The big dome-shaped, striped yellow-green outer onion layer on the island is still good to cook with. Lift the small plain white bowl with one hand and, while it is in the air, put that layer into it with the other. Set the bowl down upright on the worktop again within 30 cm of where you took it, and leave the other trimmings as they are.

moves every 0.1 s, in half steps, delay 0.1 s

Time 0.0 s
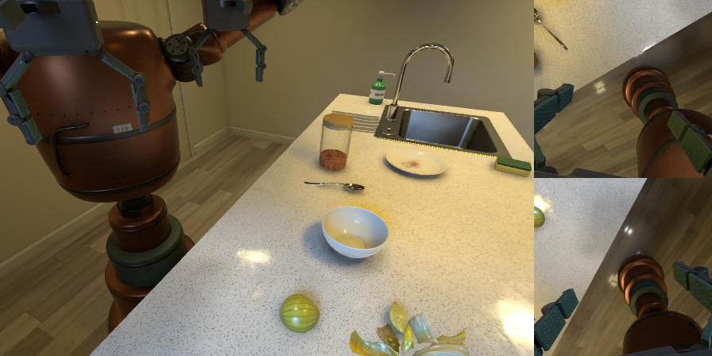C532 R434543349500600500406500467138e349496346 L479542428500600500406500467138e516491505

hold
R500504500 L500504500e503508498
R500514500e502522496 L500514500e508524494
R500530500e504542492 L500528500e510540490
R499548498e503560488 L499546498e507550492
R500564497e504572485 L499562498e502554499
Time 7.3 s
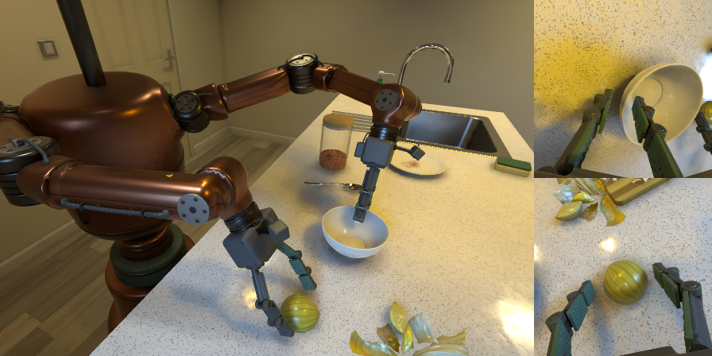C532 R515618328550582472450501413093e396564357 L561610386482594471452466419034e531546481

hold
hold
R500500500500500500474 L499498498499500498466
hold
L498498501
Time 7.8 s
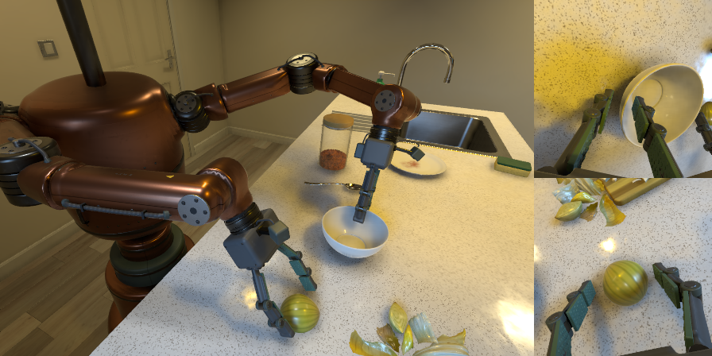C532 R515618328550582472450500413093e396564357 L561610386482594471452466419032e531546481

L498498501500500500500
hold
hold
hold
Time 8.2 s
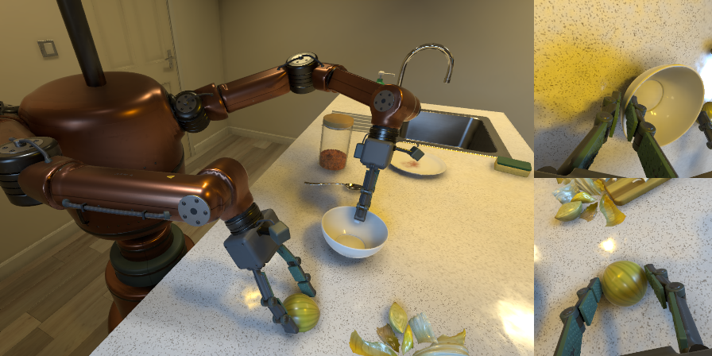C532 R515618328550582472450500413070e396564358 L561610386483594471452466419011e530546482

hold
R497498500499500498497
hold
hold
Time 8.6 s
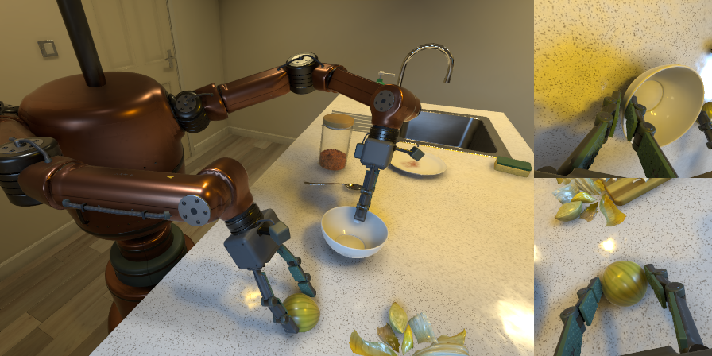C532 R516618328550582472450500413070e396564358 L561610386483594471452466419010e531546481

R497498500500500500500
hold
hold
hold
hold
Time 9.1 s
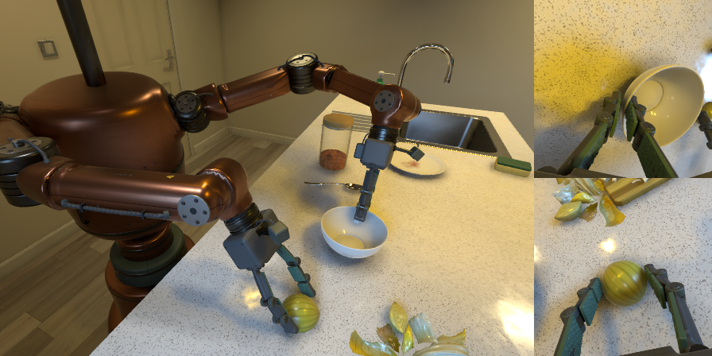C532 R515618328550582472450500413070e396564357 L561610386483594471452466419010e531546481

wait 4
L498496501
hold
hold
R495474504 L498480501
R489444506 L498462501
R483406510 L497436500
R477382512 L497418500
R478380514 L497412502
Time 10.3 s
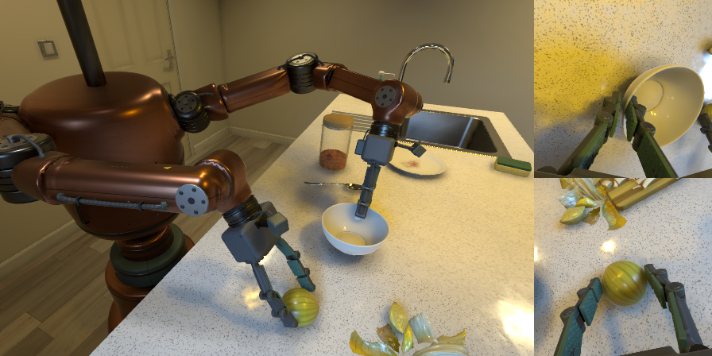C532 R514613328550582472450500413070e395560356 L561606386483594471452466419012e530546481

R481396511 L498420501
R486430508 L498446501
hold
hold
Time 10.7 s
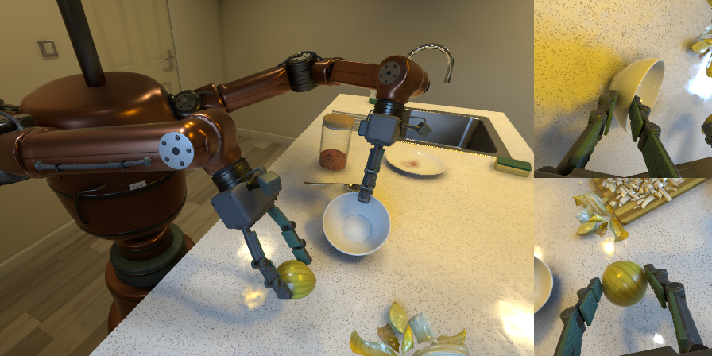C532 R512598330550582471450500413070e392551355 L561596386483594471452466419022e530545480

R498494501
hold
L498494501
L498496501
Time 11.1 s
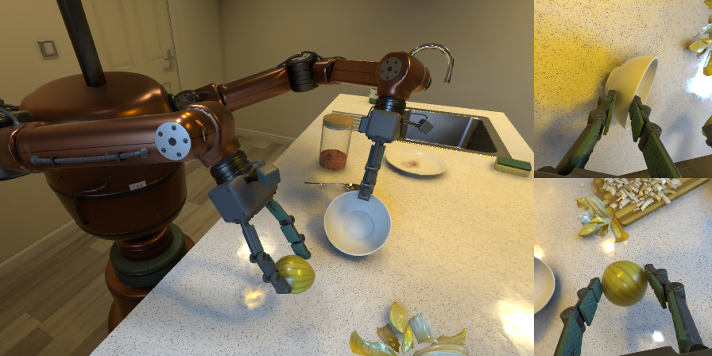C532 R511595330550582472450500413070e392550355 L561594386483594471452466419023e530545480

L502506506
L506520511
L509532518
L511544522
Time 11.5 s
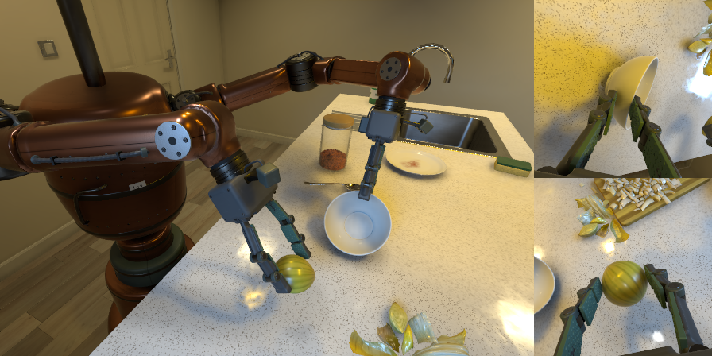C532 R511595330550582472450500413070e392550355 L561594386483594471452466419023e530545481

L512556523
L510560520
L511546522
L511540524
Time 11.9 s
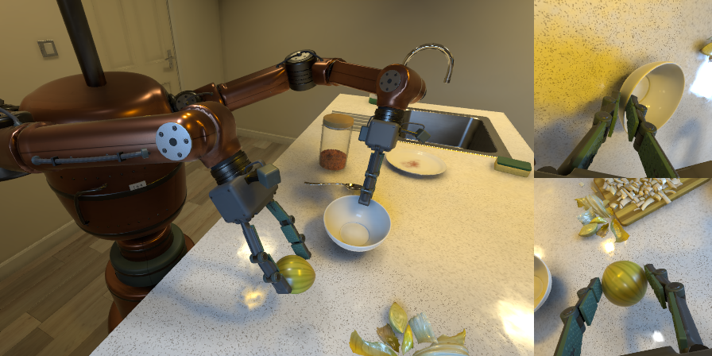C532 R512595330550582472450500413070e392550355 L563601389482594471452466419004e530544483

L509532523
L509530518
L506520511
L503516508
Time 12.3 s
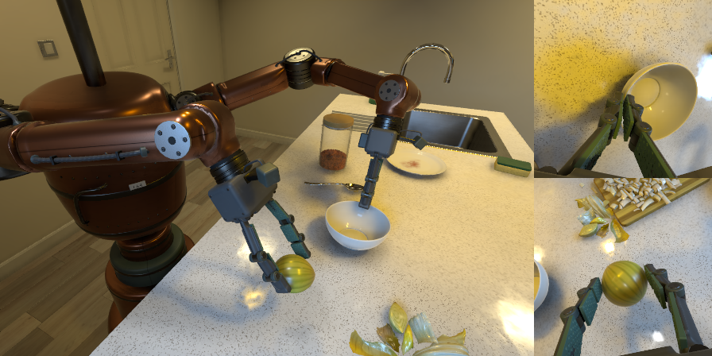C532 R511594330550582472450500413070e392550355 L565606392482594470452465419003e529543485

hold
hold
hold
hold
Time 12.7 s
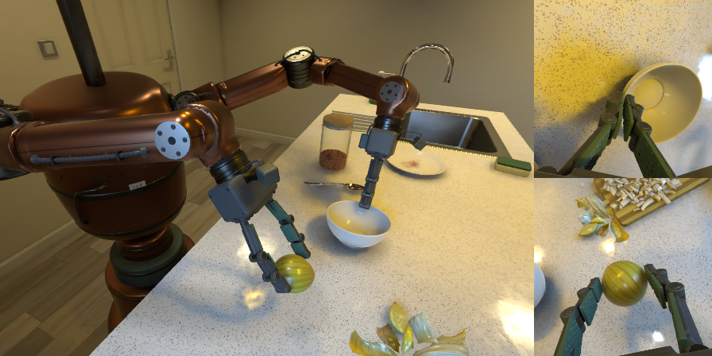C532 R511595330550582472450500413070e392550356 L565607393482594470452465420003e529543486

L500498500500500500500
hold
hold
hold
L498498501500500500500
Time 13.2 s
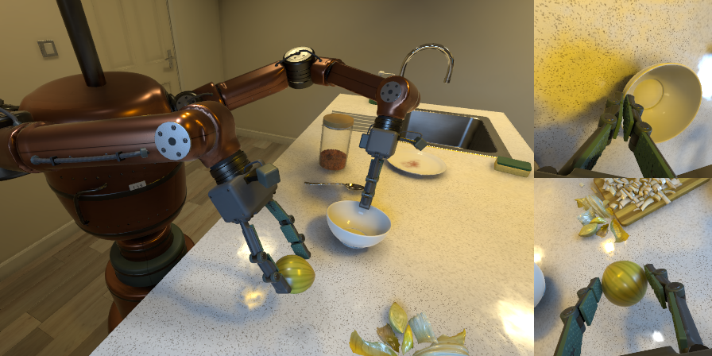C532 R511595330550582472450500413070e392550355 L565607393481593469452464420003e529543486

hold
hold
hold
L498500501500500500528
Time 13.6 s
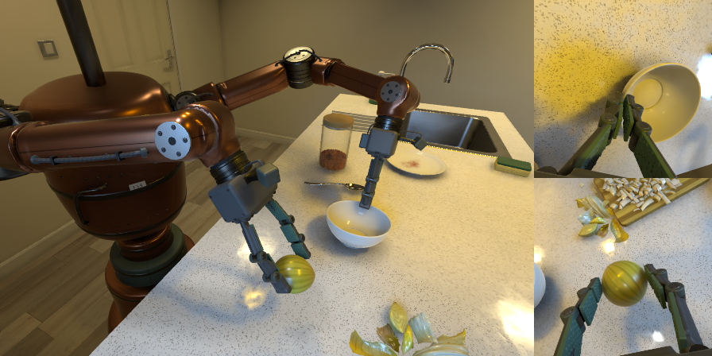C532 R511595330550582472450500413070e392550355 L565607393481593469452464420003e528543486

hold
hold
hold
hold
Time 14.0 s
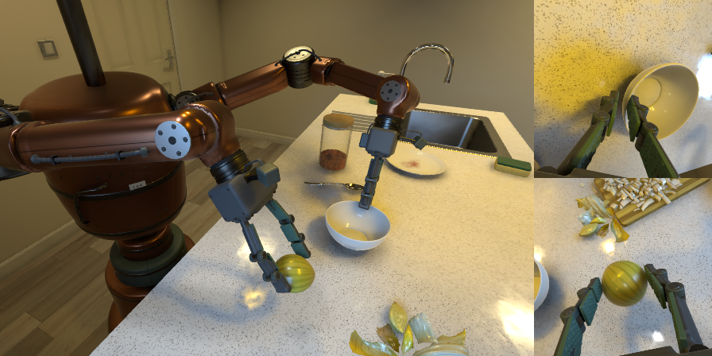C532 R511594331550582472450500413070e392550356 L565607393481593469452464420021e528543486

hold
hold
hold
hold
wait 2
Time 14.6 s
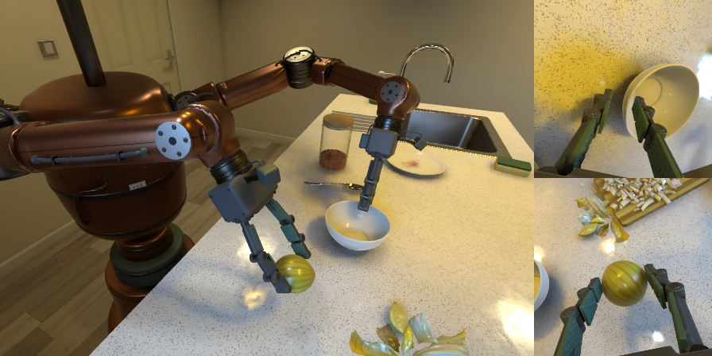C532 R511595330550582472450500413070e392550356 L565607393481593469452464420034e528543486

hold
L500500500502500499500
L500500500503500498500
hold
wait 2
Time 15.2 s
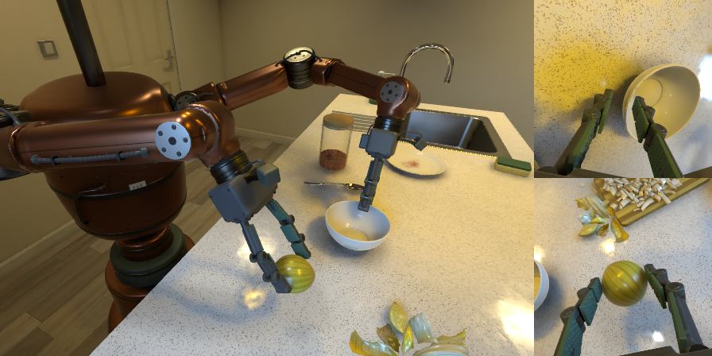C532 R511595330550582472450500413070e392550355 L565607393482594470452465419034e529543485

hold
L494512495502500499500
L489524488
L488530487
L489526488502500499500
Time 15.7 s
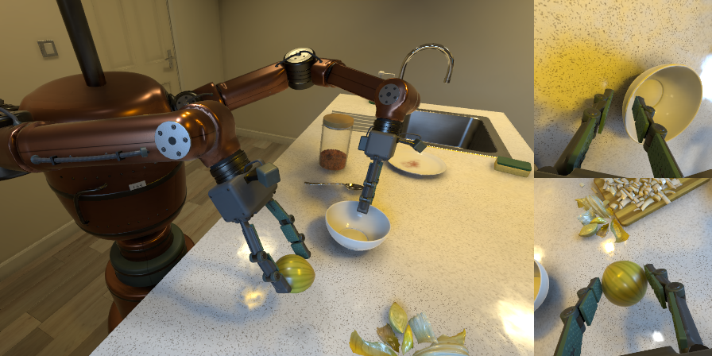C532 R511595330550582472450500413070e392550355 L565609392483594471452466419034e529543485

hold
L496506498
hold
hold
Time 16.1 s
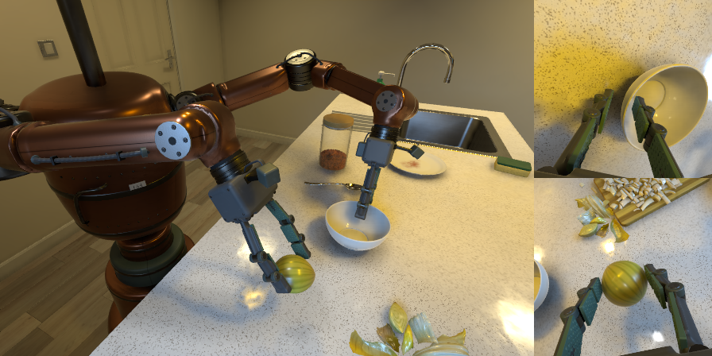C532 R511595330550582472450500413070e392550355 L564612391483594472452467419034e529544484

L500500500500500500466
hold
hold
hold
hold
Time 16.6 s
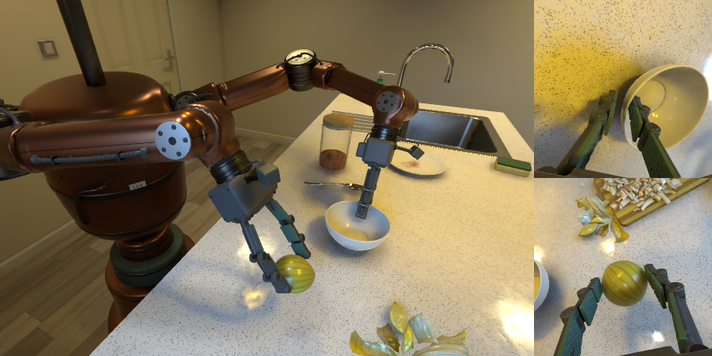C532 R511595330550582472450500413070e392550355 L564612391483594472452467419017e529545484

hold
L498498501
hold
L498490501
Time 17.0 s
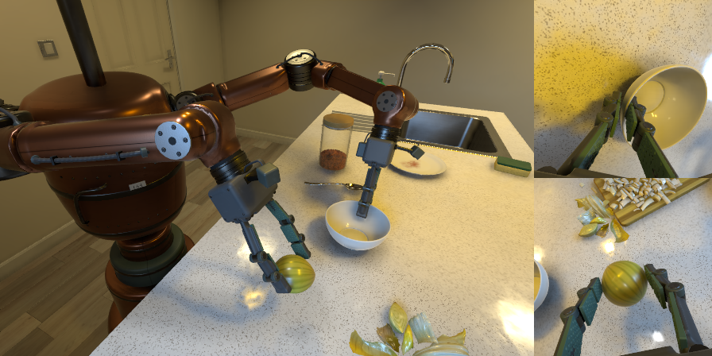C532 R511595330550582472450500413070e392550355 L564612391483594471452466419010e529544484

L498476501
L498452501
L496426498
L497414500
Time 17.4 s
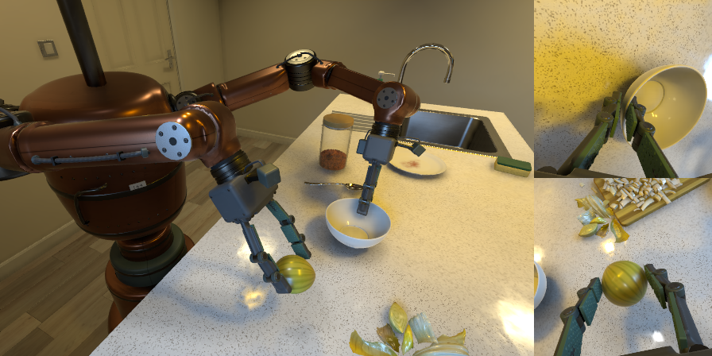C532 R511595330550582472450500413070e392550355 L564609391483595472451468419010e529544484

L497414500
L498432501
L498456501
hold
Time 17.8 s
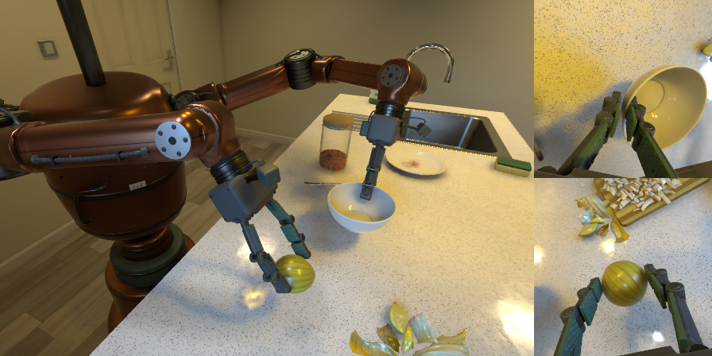C532 R511595330550582472450500413070e392550355 L564597391483595472451468419010e529543483

hold
hold
hold
R494476509501496504500 L478496497498506501500
R489454523503492508500 L451496491497514502500
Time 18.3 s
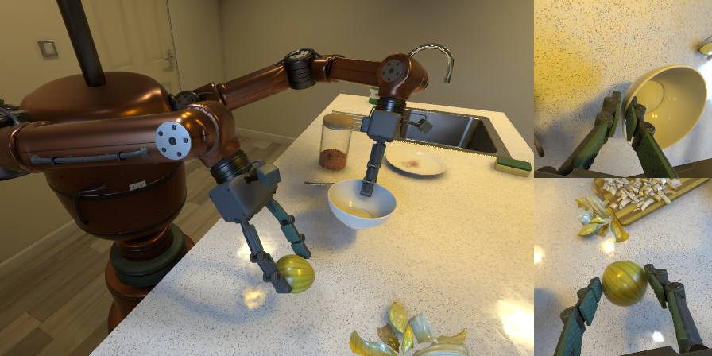C532 R511595330550582472450500413070e392550355 L564596391483595472451468419010e529543483

R483428547504486512500 L413496487497524502500
R472418573505480516500 L384496484497532502500
R463424597506478518500 L364496481497538502500
R456442615507476520500 L356496480497542502500
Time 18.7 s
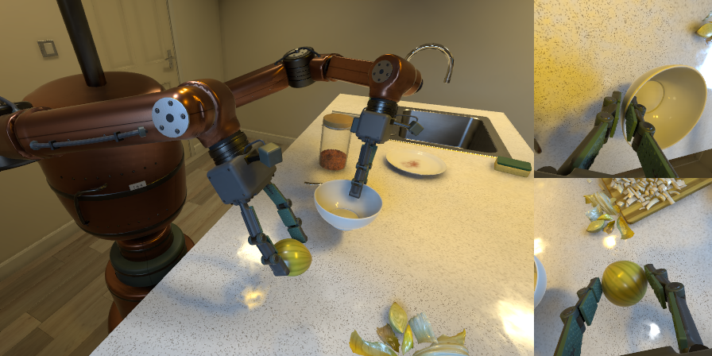C532 R510588334548584475454500411070e393546358 L557596390481594473446467423010e528542485

R452464627508476521500 L352496478498544504500
R451482633508474521500 L350496479498544504500
R449496637509474523500 L353496479498542504500
R450510634508474521500 L364496481498540504500
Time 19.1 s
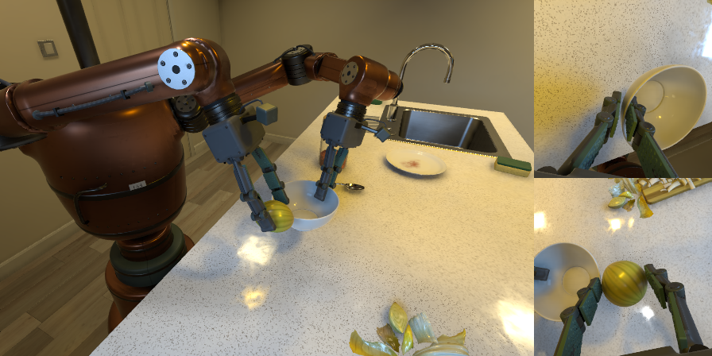C532 R503579353541590484467499406070e392540359 L533596387475594478429466438010e528541485

R457534617507478520500 L384496484498534504500
R466560592505482516500 L410496487498526504500
R478578558 L442496493498516504500
R487584532503494508500
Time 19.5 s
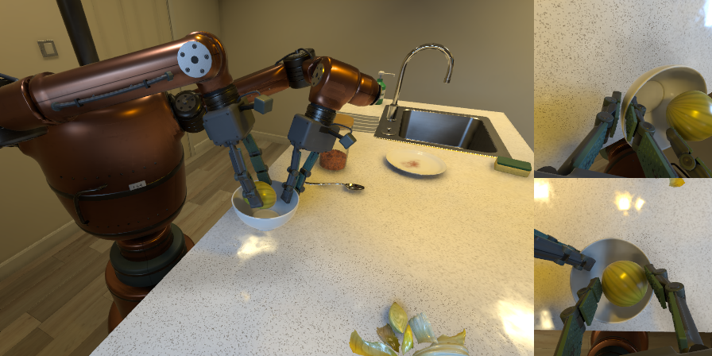C532 R497583372533594492479499402070e392539359 L514595384470594483419466452010e530543482

R492570513 L487496500
R496554505
R498534501
hold
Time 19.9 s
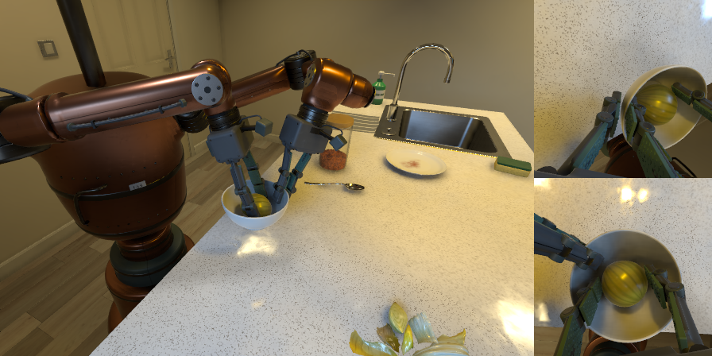C532 R496594375530595494481499402070e392545358 L511595384469594483418465455010e530544481

hold
hold
L497496500
hold
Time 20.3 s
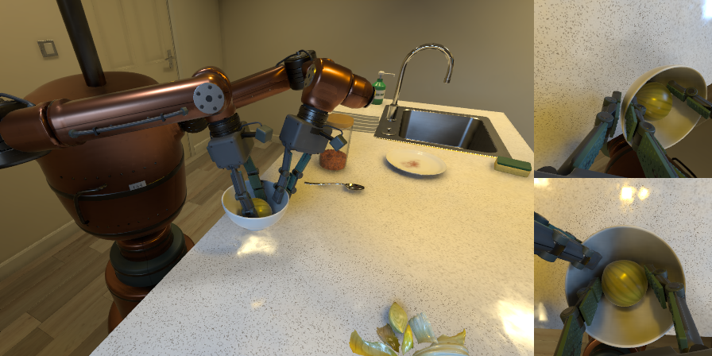C532 R495596375530595494481500402069e392546357 L511596384469594483418465455010e530544481

R498500501500500500507
hold
R498498501
hold
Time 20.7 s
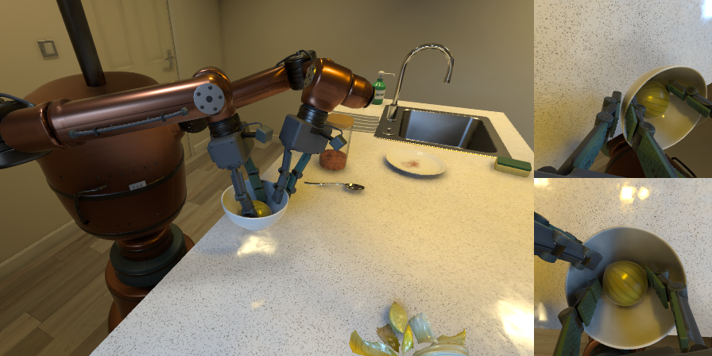C532 R496597375530595494481500402076e393546357 L511595383469594483418465456010e530544481

hold
hold
R493466500 L498514501
R482434499 L498532501
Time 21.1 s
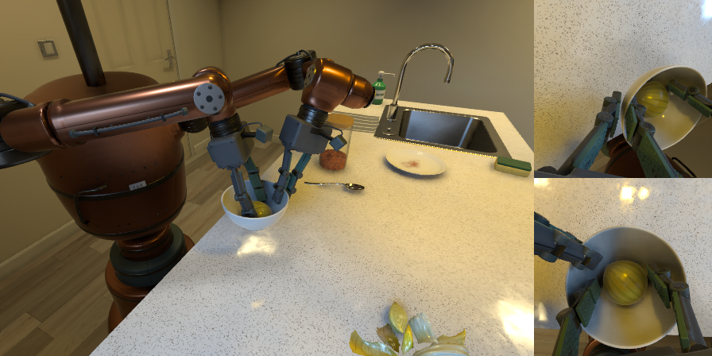C532 R496597375530595494481500402077e393546357 L511595383469594483418465455010e530544481

R455406486 L498556501
R430400472 L498566501500500500500
R416416460 L497566500
R419438458 L497560500
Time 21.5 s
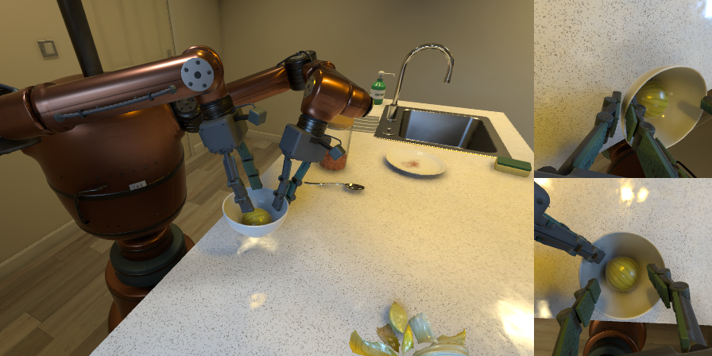C532 R491586374530595494481500402077e389540356 L511602384469594483418465455010e530544481

R440464470500500500500 L497546500
L500534500
hold
hold
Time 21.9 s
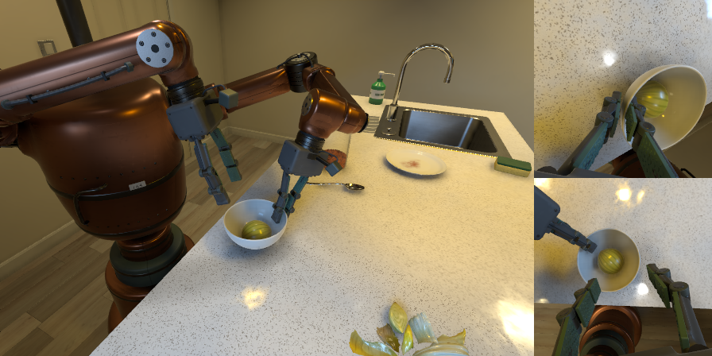C532 R481578369531595494481500402077e380537350 L511611383469594484418465455010e530546481

L498502501
hold
hold
L498500501499500498522
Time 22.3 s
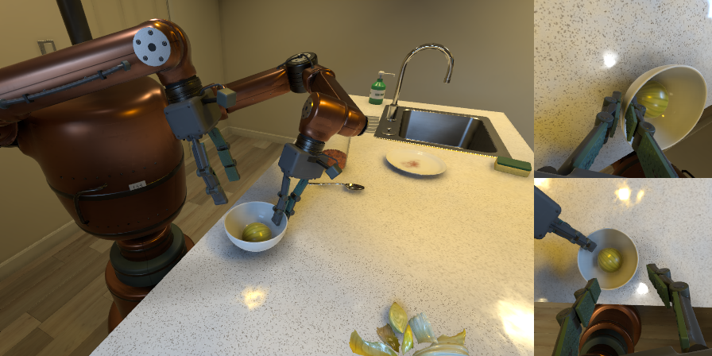C532 R480578369530595494481500402077e379537349 L511612383469594484418465455010e530546481

R498498501
hold
hold
hold
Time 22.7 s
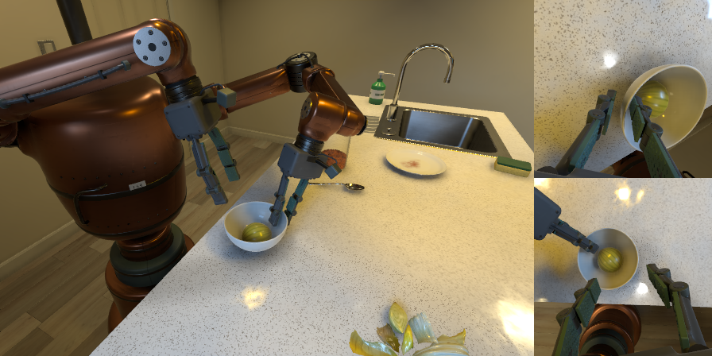C532 R480578369530595494481500402077e379537350 L511612383470594483417465455026e530545482

hold
L500494500
L509470506
L518438511
L530404517
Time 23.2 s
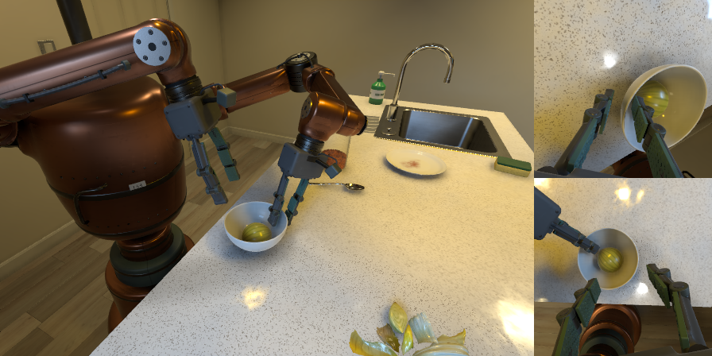C532 R480578369530595494481500402077e379537350 L511611384470594483417465455032e530545482

L535382521
L535382521
L531396519
L520430513
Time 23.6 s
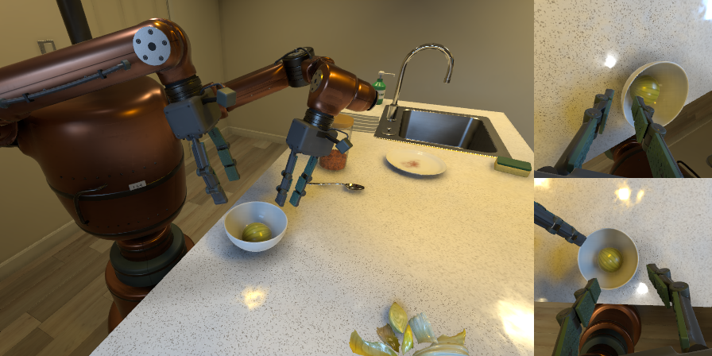C532 R480578369530595494481500402077e379537350 L516596386470594483417465455032e529542484

L510460507
hold
hold
hold
